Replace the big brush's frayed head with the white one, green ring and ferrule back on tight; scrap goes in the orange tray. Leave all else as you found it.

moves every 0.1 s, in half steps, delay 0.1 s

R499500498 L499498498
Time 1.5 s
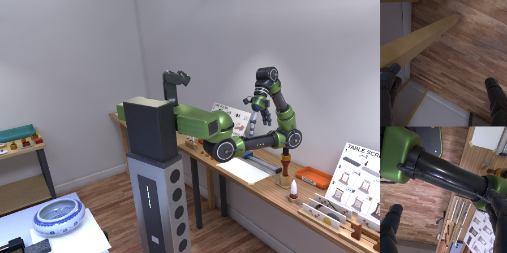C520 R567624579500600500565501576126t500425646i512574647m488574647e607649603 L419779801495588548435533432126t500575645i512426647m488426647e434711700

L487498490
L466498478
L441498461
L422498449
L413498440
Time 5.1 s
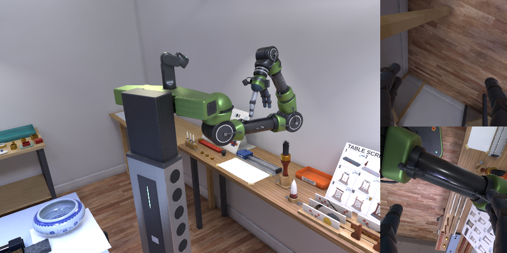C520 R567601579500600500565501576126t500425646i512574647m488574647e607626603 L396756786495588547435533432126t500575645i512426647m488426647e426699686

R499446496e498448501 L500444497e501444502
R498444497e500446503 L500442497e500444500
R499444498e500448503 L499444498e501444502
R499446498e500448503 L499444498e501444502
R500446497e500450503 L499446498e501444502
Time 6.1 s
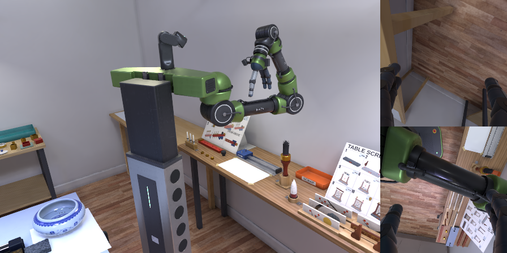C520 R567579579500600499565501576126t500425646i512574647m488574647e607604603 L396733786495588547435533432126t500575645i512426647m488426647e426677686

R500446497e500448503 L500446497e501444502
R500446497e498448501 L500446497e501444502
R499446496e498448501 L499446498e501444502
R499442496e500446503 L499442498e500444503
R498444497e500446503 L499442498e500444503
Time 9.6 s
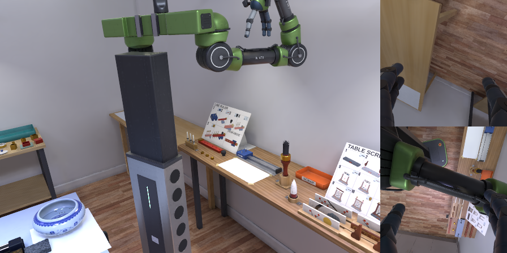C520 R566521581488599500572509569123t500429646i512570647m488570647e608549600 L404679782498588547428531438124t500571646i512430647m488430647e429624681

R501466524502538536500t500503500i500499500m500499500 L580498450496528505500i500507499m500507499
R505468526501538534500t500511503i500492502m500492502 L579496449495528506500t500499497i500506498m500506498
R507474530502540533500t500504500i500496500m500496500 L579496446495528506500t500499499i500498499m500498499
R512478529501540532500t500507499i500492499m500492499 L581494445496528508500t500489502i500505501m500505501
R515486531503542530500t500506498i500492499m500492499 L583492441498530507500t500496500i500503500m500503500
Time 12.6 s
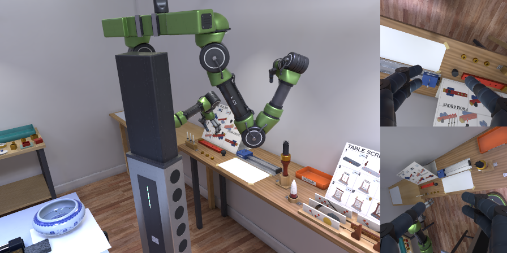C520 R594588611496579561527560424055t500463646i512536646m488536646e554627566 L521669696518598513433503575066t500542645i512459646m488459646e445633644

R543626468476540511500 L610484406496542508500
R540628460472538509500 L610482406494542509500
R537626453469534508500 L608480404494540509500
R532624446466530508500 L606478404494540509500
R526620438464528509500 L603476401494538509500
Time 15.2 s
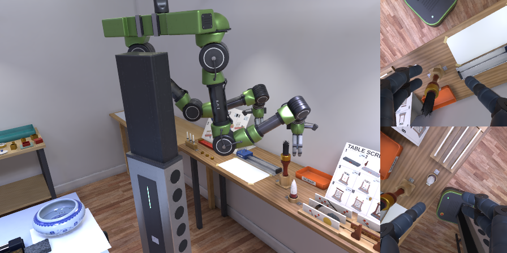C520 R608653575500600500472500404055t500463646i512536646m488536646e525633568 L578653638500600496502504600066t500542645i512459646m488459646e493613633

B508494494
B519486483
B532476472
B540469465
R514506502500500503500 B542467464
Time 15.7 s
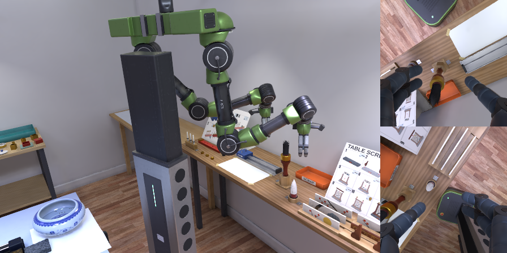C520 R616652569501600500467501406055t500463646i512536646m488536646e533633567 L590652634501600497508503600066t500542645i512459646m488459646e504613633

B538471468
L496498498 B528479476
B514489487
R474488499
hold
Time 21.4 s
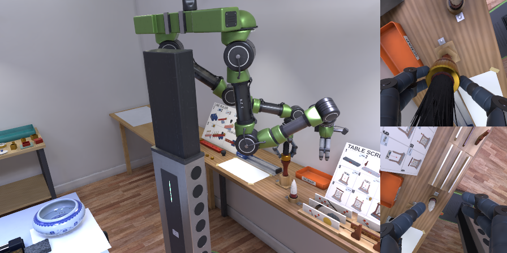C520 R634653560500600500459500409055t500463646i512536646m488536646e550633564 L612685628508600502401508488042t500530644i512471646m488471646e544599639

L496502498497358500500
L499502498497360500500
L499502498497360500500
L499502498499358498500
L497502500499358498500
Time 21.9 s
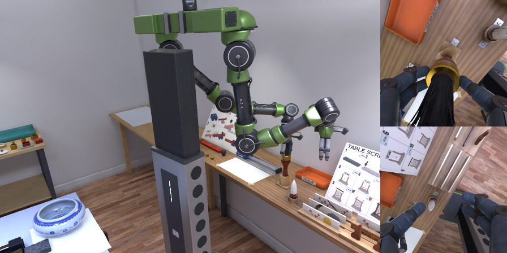C520 R634653560500600500459500409055t500463646i512536646m488536646e550633564 L612685628503600508453509412042t500530644i512471646m488471646e534610644

L497502500499358498500
L498502501499358498500
L498502501499360498500
L498502501500360497500
L498502501500360497500
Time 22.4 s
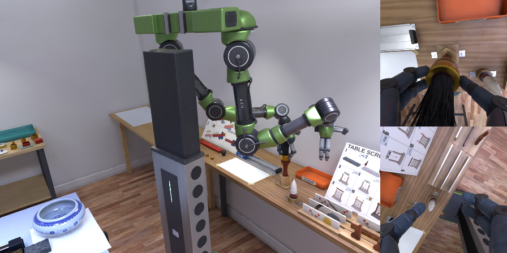C520 R634654560500600500459500409055t500463646i512536646m488536646e550633564 L612685628495600508546509412042t500530644i512471646m488471646e521620645

L498500501499378496500t500486497i500512498m500512498
L498500501499414496500t500499500i500501500m500501500
L497502500500452497500t500502500i500499500m500499500
L497502500t500503500i500497500m500498500
Lt500503500i500497500m500497500
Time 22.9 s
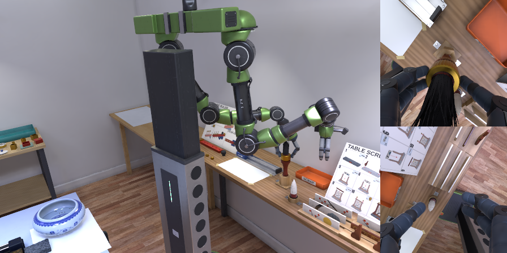C520 R634653560500600500459500409055t500463646i512536646m488536646e550633564 L612685628492600502594508466046t500532645i512469647m488469647e514623643

Li500497500
Lm500498500
Li500498500m500498500
L497498500499502498500t500504501i500496500m500496500
L497498500500520500500m500496500
L497498500500544500500
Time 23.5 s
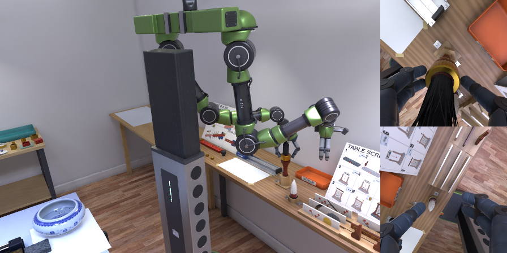C520 R634653560500600500459500409055t500463646i512536646m488536646e550633564 L612685628492600503595508469053t500535645i512465647m488465647e514623643

L497498500500580500500t500502500
L494500499500608500500
L496498498499628498500
L496498498499636498500
L499496498497640500500
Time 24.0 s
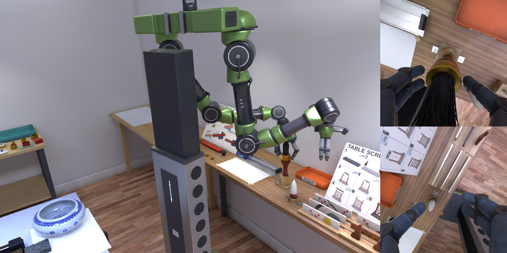C520 R634654560500600500459500409055t500463646i512536646m488536646e550633564 L612686628494600507566509426059t500539645i512463647m488463647e517621644

L497496500497640500500
L497496500497640500500
L494498499498638501500
L494498499498638501500
L494498499498638501500
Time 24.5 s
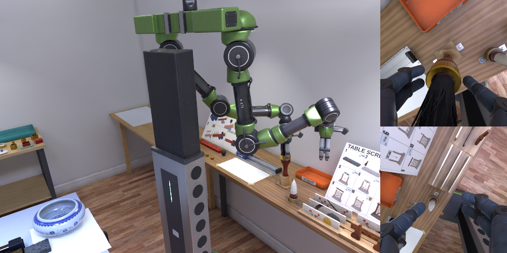C520 R634654560500600500459500409055t500463646i512536646m488536646e550633564 L612686628503600508477509403059t500539645i512463647m488463647e529614645

L496496501498638501500
L496496501498638501500
L496496501501638502500
L494496502501640502500
L494496502501640502500
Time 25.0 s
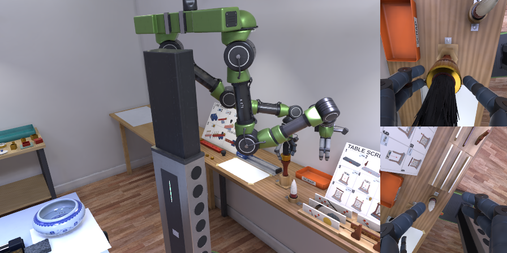C520 R634654560500600500459500409055t500463646i512536646m488536646e550633564 L612686628508600502407509463059t500539645i512463647m488463647e542602641

L494496502501640502500
L496496501501638502500
L496498501501638502500
L496498501502638499500t500496500i500503500m500503500
L497498502502640499500t500498500i500502500m500502500
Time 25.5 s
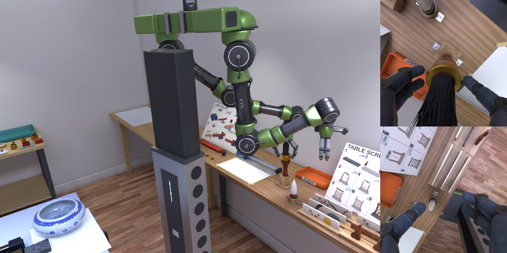C520 R634654560500600500459500409055t500463646i512536646m488536646e550633564 L612686629507600495417508555059t500539645i512463647m488463647e542601636

L497498502502640499500t500494500i500504500m500504500
L497498502503640500500t500499500i500501500m500501500
L497498500503638500500
L498498501502632499500t500496500i500504500m500504500
L498498501502602499500i500503500m500503500
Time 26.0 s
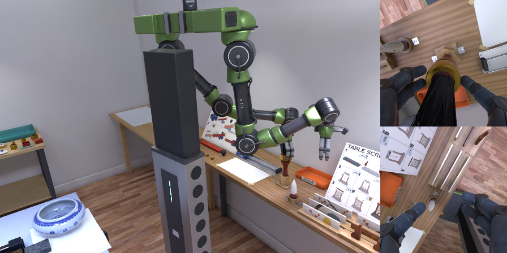C520 R634653560500600500459500409055t500463646i512536646m488536646e550633564 L612686629499600491498509600053t500535645i512465647m488465647e530612635

L497498502502566499500t500487497i500509498m500509498
Lt500498500i500502500m500502500
Lt500493498i500506499m500506499
Lt500488497i500510498m500510498
Lt500486497i500511498m500511498
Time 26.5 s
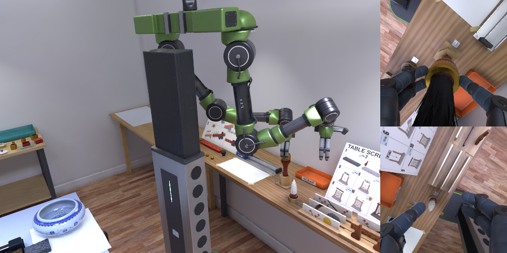C520 R634653560500600500459500409055t500463646i512536646m488536646e550633564 L612685629496600493544508590046t500531645i512468646m488468646e523617636

Li500511498m500511498
Lt500488497i500510498m500510498
L497498500499488498500t500484496i500514497m500513497
L497498500500468500500t500483495m500514497
L496498501500438500500
L496498501500406500500i500514497
L494498499500382500500
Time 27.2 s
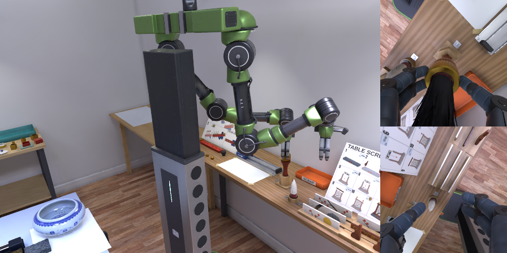C520 R634653560500600500459500409055t500463646i512536646m488536646e550633564 L612686629497600492531508595043t500530645i512469646m488469646e525616636

L494496499500368500500
L494496499500362500500
L494496499501360502500
L494496499501360502500
L494496499500360503500
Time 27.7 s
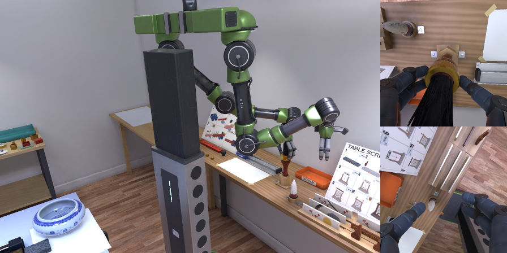C520 R634654560500600500459500409055t500463646i512536646m488536646e550633564 L612686629505600493447509585043t500530645i512469646m488469646e536606635

L494496499498362501500
L494496499498362501500
L494496499498360501500
L496498498498360501500
L496498498497360500500
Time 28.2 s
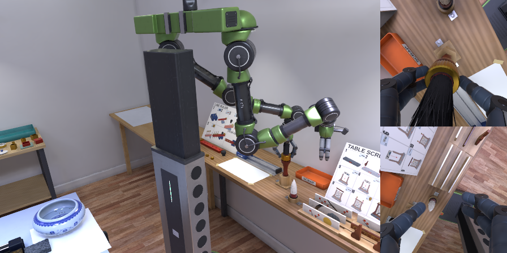C520 R634654560500600500459500409055t500463646i512536646m488536646e550633564 L612685628508600500400508506043t500530645i512469646m488469646e544599638

L496498498499360498500
L498498497499360498500
L499498498499360498500
L499498498496360498500
L499496498498360497500
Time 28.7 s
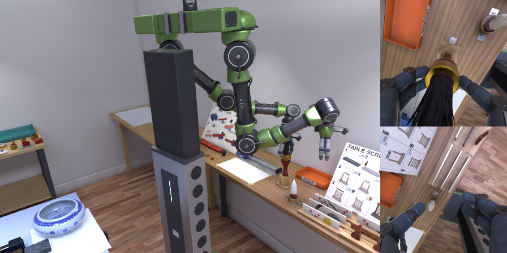C520 R634653560500600500459500409055t500463646i512536646m488536646e550633564 L612685628504600508438509422043t500530645i512469646m488469646e536608644

L499496498498360497500
L500498500499360498500
L500498500498360497500
L500498500500360497500
L500496500500360497500
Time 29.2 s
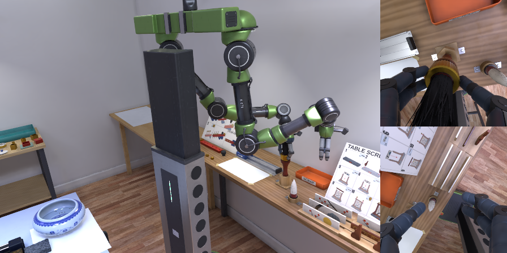C520 R634654560500600500459500409055t500463646i512536646m488536646e550633564 L612685628496600508529509405043t500530645i512469646m488469646e523618645

L498496501500360497500
L501496502501380494500t500492499i500507499m500507499
L500498500501416494500t500499500i500501500m500501500
L500498500502454496500t500501500i500499500m500499500
Lt500502500i500497500m500497500
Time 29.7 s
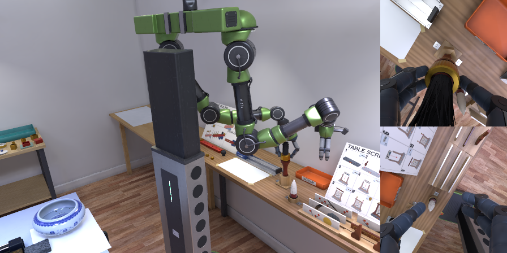C520 R634654560500600500459500409055t500463646i512536646m488536646e550633564 L612685628492600503592508461045t500531645i512469647m488469647e514623643

L498498501502492499500t500503500i500496500m500496500
L498498501
Lm500498500
Lt500502500
L497498500500504500500t500504500i500497500m500497500
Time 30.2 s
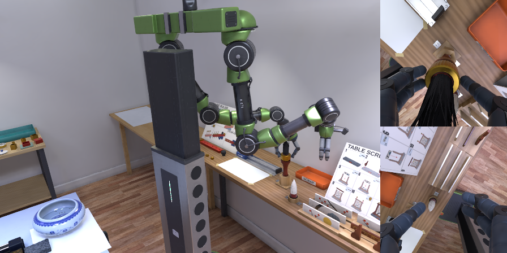C520 R634654560500600500459500409055t500463646i512536646m488536646e550633564 L613685628492600503595508470052t500534645i512465647m488465647e514623643

L497498500500522500500t500504500
L497498500500546500500
L494498499500580500500
L494500499500608500500
L494498499500628500500t500501501
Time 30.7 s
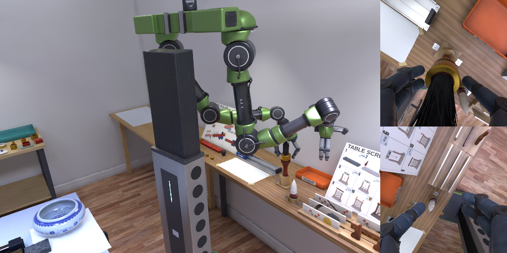C520 R634653560500600500459500409055t500463646i512536646m488536646e550633564 L612685628493600505583509445059t500538645i512463647m488463647e515623644

L497498500497636500500
L499496498497638500500
L498496497497638500500
L496496498497638500500
L494498499498640501500
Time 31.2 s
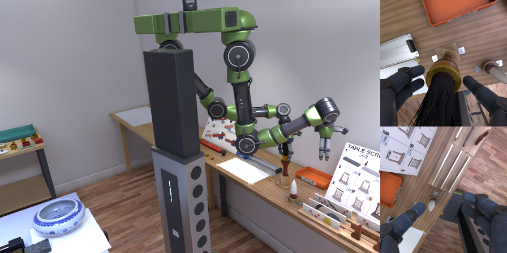C520 R634654560500600500459500409055t500463646i512536646m488536646e550633564 L612685628500600509506509401060t500539646i512463647m488462647e524617645

L496498501498640501500
L496496501498640501500
L496496501498638501500
L496496501498638501500
L493496500501638502500
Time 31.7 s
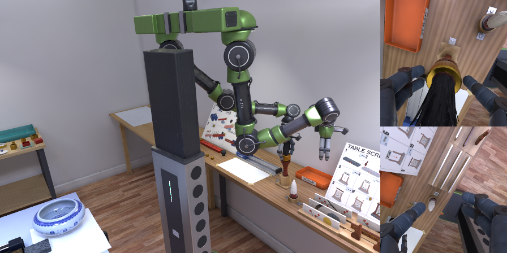C520 R634654560500600500459500409055t500463646i512536646m488536646e550633564 L612685629507600505421509439060t500539646i512463647m488462647e537607643

L493496500501638502500
L494496502501638502500
L496496501501638502500
L497498502501640502500
L496498501501640502500
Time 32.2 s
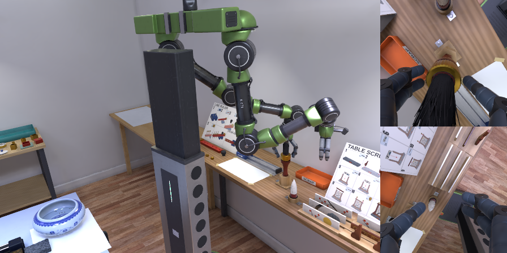C520 R634654560500600500459500409055t500463646i512536646m488536646e550633564 L612685629508600497405509529060t500539646i512463647m488462647e543599638

L497498502500640500500t500495499i500503500m500503500
L496498501502638499500t500497500i500502500m500502500
L497498502502638499500t500494499i500504500m500504500
L498498501502638499500t500501500i500501500m500501500
L498498501503640500500t500501500
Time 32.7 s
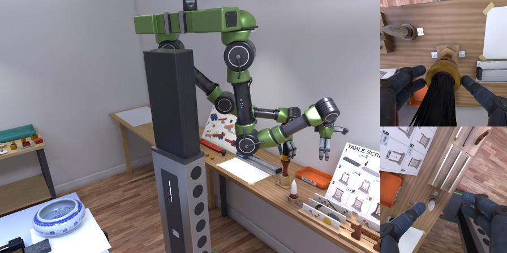C520 R634653560500600500459500409055t500463646i512536646m488536646e550633564 L612685629502600491469509595053t500535645i512465647m488465647e535608635

L498498501502634499500t500496500i500504500m500504500
L497498502503602498500t500495500i500505500m500505500
L497498502503564498500m500505500
L496498501502530499500t500494499i500505499m500505499
L497498500t500488497i500509498m500509498
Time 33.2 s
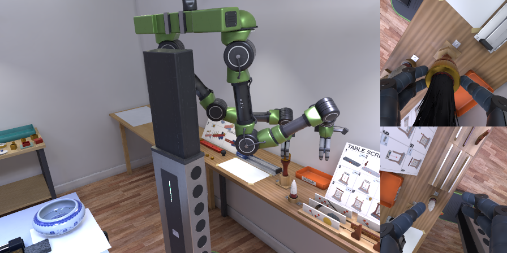C520 R634653560500600500459500409055t500463646i512536646m488536646e550633564 L612685629496600493541508591047t500532645i512468647m488469647e524617636

Lt500486496i500511497m500511497
Lt500488497i500510498m500509498
Li500510498m500510498
Lm500509499
Lt500490498i500509499
L497498500499498498500t500488497i500511498m500510498
L496498501500480500500t500483496i500515497m500514497
L496498501500456500500
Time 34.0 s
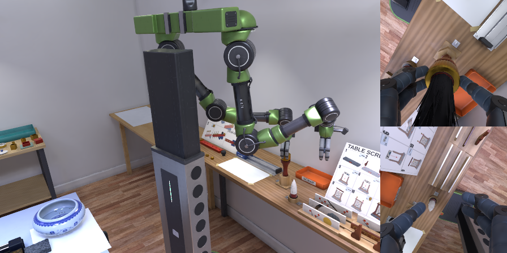C520 R634653560500600500459500409055t500463646i512536646m488536646e550633564 L612685629496600493543508590044t500530645i512469646m488469647e523617636

L496498501500420500500
L494498499500392500500i500514497
L494496499500372500500
L494496499500364500500
L494496499501362502500t500485496i500513497m500513497
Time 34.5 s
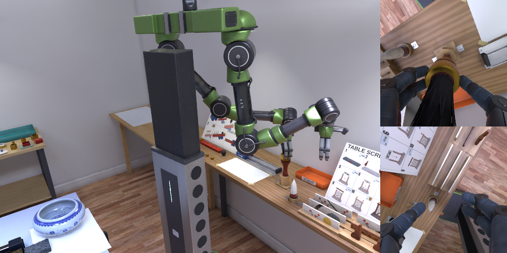C520 R634653560500600500459500409055t500463646i512536646m488536646e550633564 L612685629501600491492509599043t500530645i512470646m488470647e530612635

L494496499501362502500
L494496499501362502500
L494498499498360501500m500512497
L494498499498360501500
L494498499498360501500
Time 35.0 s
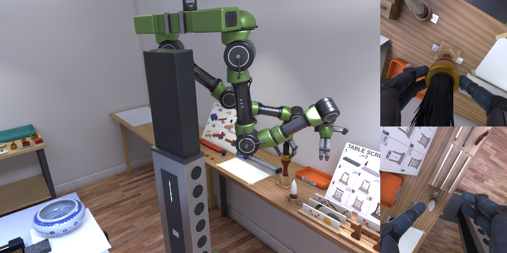C520 R634654560500600500459500409055t500463646i512536646m488536646e550633564 L612685628507600496414508551044t500530645i512470646m488470646e542601636

L496496498498360501500
L496498498497360500500
L496498498497360500500
L496498498499362498500
L499498498499362498500
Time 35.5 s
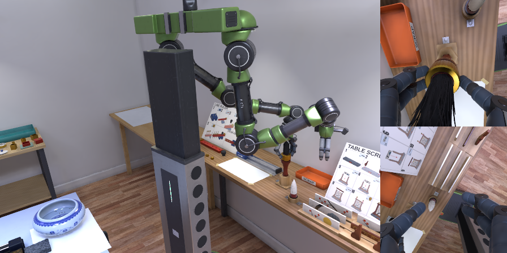C520 R634654560500600500459500409055t500463646i512536646m488536646e550633564 L612685628507600504409508458043t500530645i512470646m488470646e541602641

L499498498499360498500
L499496498497360500500
L499496498497360500500
L499498498499360498500
L499498498499362498500
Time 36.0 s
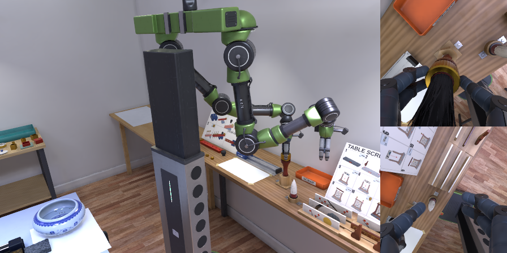C520 R634653560500600500459500409055t500463646i512536646m488536646e550633564 L612685628501600508482508402043t500530645i512470646m488470646e529614645

L498498501500362497500
L498498501499362498500
L498498501500360497500
L498498501500366497500t500489498i500510498m500510498
L498498501500398497500t500496499i500503499m500503499
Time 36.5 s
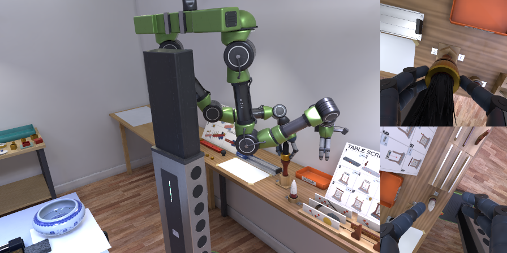C520 R634653560500600500459500409055t500463646i512536646m488536646e550633564 L612685628493600506570509429044t500530645i512470646m488470646e517621645

L499498498500436497500t500501500i500499500m500499500
L497498500t500502500i500498500m500498500
L497498500500488500500t500503500i500497500m500497500
L497498500500496500500t500503500i500497500m500497500
L497498500i500497500m500497500
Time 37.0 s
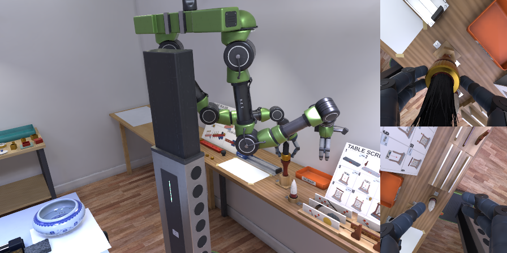C520 R634653560500600500459500409055t500463646i512536646m488536646e550633564 L612685628493600503595508469048t500533645i512467646m488468647e514623643

Lt500502500
hold
L496498501500512500500t500504500i500497500m500497500
L496498501500532500500m500497500
L496498501500562500500t500503501
L496498498500594500500
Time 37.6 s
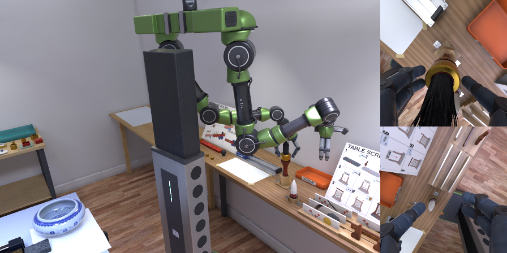C520 R634653560500600500459500409055t500463646i512536646m488536646e550633564 L612685628492600503593508464057t500538645i512463646m488464646e514623643

L496500498500618500500
L496498498500632500500
L499498498499638498500
L496498498497640500500
L496498498497640500500
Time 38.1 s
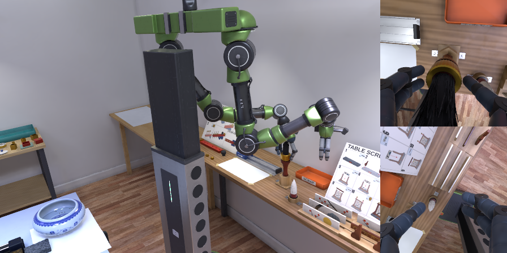C520 R634654560500600500459500409055t500463646i512536646m488536646e550633564 L612685628496600509543509410059t500539646i512463646m488462646e520620645

L496496498497640500500
L497496500498638501500
L496496501498638501500
L496496501500638503500
L494496502500638503500
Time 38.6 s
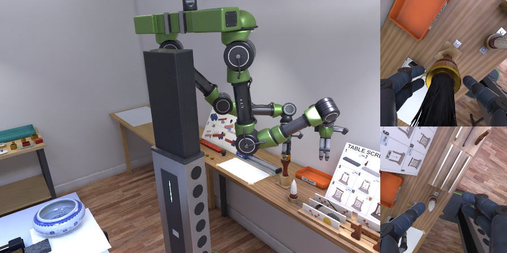C520 R634654560500600500459500409055t500463646i512536646m488536646e550633564 L612685628505600507450509414059t500539646i512463646m488462646e533610644

L494496502500638503500
L493496500500640503500
L494496499500640500500
L496496501500640500500
L496498501500638500500
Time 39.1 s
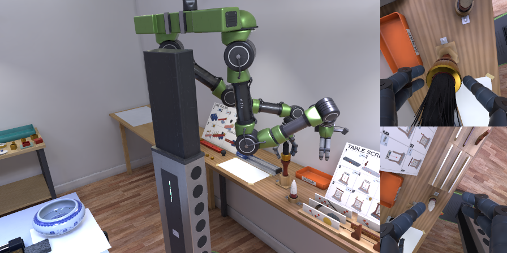C520 R634654560500600500459500409055t500463646i512536646m488536646e550633564 L612685629508600500401508492059t500539646i512463646m488462646e543600640

L497496502501638502500
L496498501503638500500t500498499i500501500m500502500
L497498502503638500500t500493499i500505500m500505500
L496498501503640500500t500497500i500502500m500502500
L497498502503640500500t500492499i500506499m500506499
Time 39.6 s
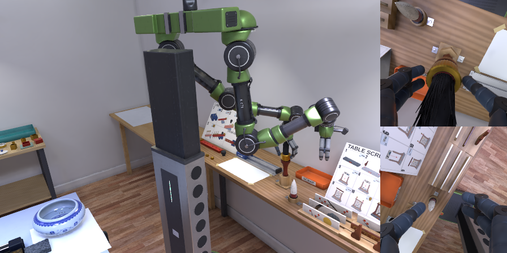C520 R634654560500600500459500409055t500463646i512536646m488536646e550633564 L612685629505600493436509576056t500537645i512463646m488464647e538604635

L497498502502640499500t500502500i500499500m500499500
L498498501502638499500
L498498501502618499500t500500501i500500501m500500501
L498498501502584499500t500491499i500506499m500506499
L496498501502546499500t500481496i500514498m500514498
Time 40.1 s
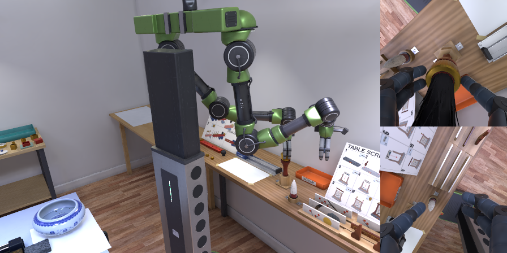C520 R634653560500600500459500409055t500463646i512536646m488536646e550633564 L612685629497600492525509597053t500536645i512465646m488465647e526615636

L497498500t500499500i500501500m500501500
Lt500495499i500505499m500505499
L497498500t500489497i500510498m500510498
Lt500486497i500511498m500511498
Lt500486497i500511498m500511498
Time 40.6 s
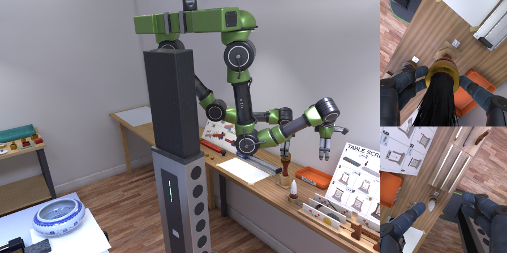C520 R634654560500600500459500409055t500463646i512536646m488536646e550633564 L612685629496600493543508590044t500530645i512469646m488469646e523617636

L496498501500498500500t500485496i500512498m500512498
L496498501500478500500t500481495i500515497m500515497
L496498501500452500500
L497498500499414498500
L496498501500384500500t500482495
L494498499500364500500
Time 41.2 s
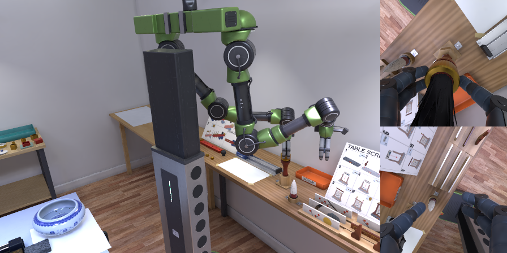C520 R634653560500600500459500409055t500463646i512536646m488536646e550633564 L612685629499600492516508598043t500530645i512469646m488469646e525615636

L494498499501356502500
L494498499501352502500t500483495i500513497m500514497
L494498499501350502500
L494498499498350501500
L494496499498350501500t500484496m500513497
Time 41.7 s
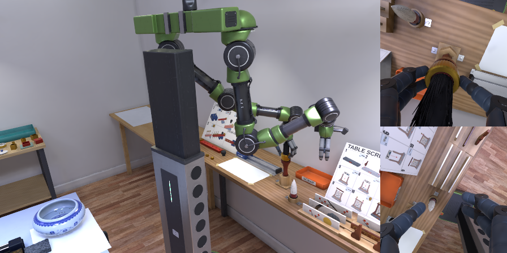C520 R634653560500600500459500409055t500463646i512536646m488536646e550633564 L612685629507600495426508567043t500530645i512469646m488470646e539604635

L494496499498350501500t500483496
L494498499498350501500
L496498498498350501500m500514497
L496498498497352500500
L498498497497350500500
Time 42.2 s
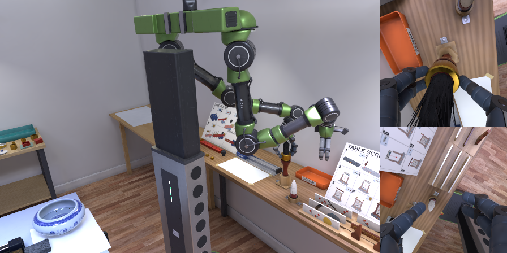C520 R634654560500600500459500409055t500463646i512536646m488536646e550633564 L612685628508600503405508471043t500530645i512469646m488470646e542601640

L498498497497350500500
L499498498497350500500
L499498498498350497500
L499498498498350497500
L499498498498350497500
